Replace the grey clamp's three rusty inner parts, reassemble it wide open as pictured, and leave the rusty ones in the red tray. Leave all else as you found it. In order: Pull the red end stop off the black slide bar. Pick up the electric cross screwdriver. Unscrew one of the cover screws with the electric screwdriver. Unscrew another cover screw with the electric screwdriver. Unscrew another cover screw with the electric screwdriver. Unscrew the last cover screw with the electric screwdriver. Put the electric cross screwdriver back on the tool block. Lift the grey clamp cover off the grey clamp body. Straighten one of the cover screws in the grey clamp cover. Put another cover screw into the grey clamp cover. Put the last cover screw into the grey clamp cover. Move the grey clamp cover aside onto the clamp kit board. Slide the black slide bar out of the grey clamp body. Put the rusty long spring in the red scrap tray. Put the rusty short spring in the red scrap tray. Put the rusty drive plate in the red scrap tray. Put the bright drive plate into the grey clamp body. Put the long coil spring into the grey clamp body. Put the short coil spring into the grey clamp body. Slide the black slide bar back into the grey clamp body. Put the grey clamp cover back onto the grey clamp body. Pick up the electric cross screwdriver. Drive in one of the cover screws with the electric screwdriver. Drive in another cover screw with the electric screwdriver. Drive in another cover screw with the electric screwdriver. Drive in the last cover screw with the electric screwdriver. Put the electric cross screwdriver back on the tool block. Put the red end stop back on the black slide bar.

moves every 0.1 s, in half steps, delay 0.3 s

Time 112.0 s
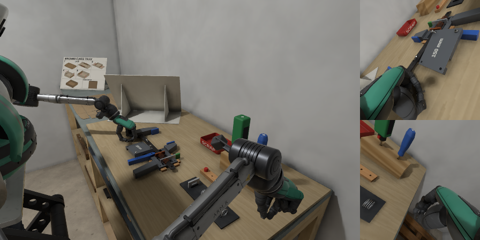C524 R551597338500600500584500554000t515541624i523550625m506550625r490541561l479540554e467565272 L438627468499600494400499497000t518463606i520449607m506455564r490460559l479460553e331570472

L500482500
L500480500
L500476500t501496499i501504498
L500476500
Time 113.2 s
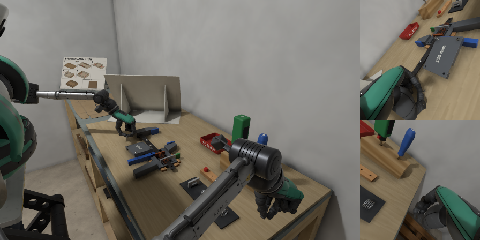C524 R551597338500600500584500554000t515541624i523550625m506550625r490541561l479540554e467565272 L438620469499600495400499497000t518462606i520449608m506455564r490457557l478459552e330567473

L502486475539500498500
L503488477539500498500
L503490477539498498500
L503492477540498497500
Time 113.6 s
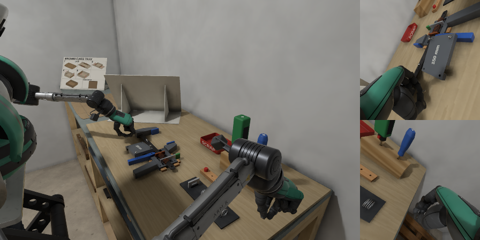C524 R551597337500600500584500554000t515541624i523550625m506550625r490541561l479540554e467565272 L439618465501598521400502497000t518462606i520449608m506455564r490457557l478459552e331569473

L504494479540500497500
L505496478540500497500
L507498477539500498500i501505496
L508500479539500500500e531536482
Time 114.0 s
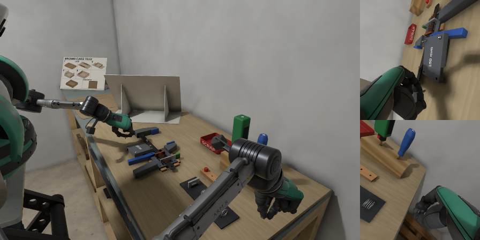C524 R551597338500600500584500554000t515541624i523550625m506550625r490541561l479540554e467565272 L439615461502588548400504497000t518462606i520449608m506455564r490457557l478459552e335576470

L509502481541500499500e531534482
L506504480540500497500
L506506480539500498500
L507506482537500499500
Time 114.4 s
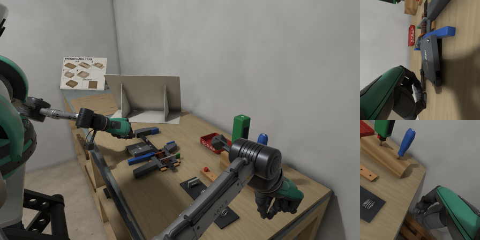C524 R551597338500600500584500554000t515541624i523550625m506550625r490541561l479540554e467565272 L441614457504571571400506499000t518461606i520449608m506455564r490457557l478459552e341584466

L507510486528500499500
L503514492514500498500
L501512497506500499500
hold
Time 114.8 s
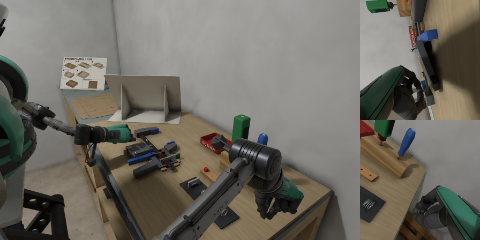C524 R551597338500600500584500554000t515541624i523550625m506550625r490541561l479540554e467565272 L443615454505549587400508501000t518461606i520449608m506455564r490457557l478459552e346591462

hold
hold
L499506498501500497500
L498510495505498496500
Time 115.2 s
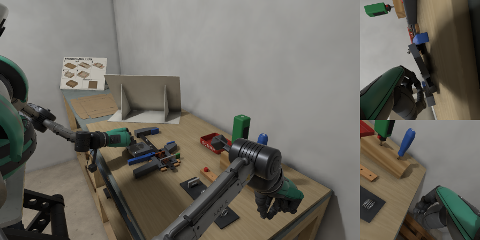C524 R551597338500600500584500554000t515541624i523550625m506550625r490541561l479540554e467565272 L443617453505545589400509501000t518461606i520449608m506455564r490457557l478459552e347593460

hold
L497502499
hold
L500500500
L500500500501500497500
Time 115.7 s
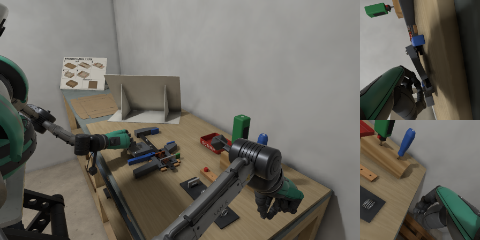C524 R551597338500600500584500554000t515541624i523550625m506550625r490541561l479540554e467565272 L443618453505543590401510501000t518461606i520449608m506455564r490457557l478459552e347594459

L501502502505498491500
L501504502509496485500
L500502500508498488500
hold
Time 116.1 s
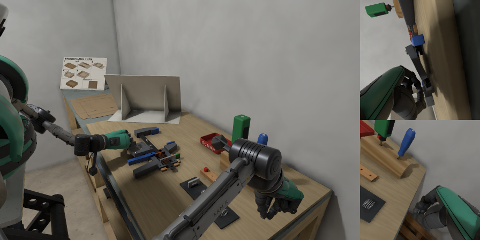C524 R551597338500600500584500554000t515541624i523550625m506550625r490541561l479540554e467565272 L443618453506542590401512501000t518461606i520449608m506455564r490457557l478459552e347594459

hold
hold
L501502502
hold
